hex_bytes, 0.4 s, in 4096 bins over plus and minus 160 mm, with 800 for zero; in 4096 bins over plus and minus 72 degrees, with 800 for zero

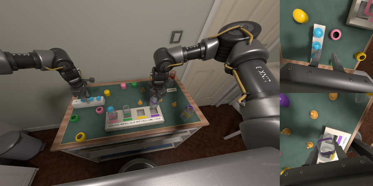R 98 488 381, 0 100 1, 61 1 -79, 49. L -362 495 399, 1 100 0, 13 0 -99, 34. Base. Camera 637, 0 75 67, 100 0 0

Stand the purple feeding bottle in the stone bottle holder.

78A8DC830800803A5998A5C568B8AD802804807B12800800800
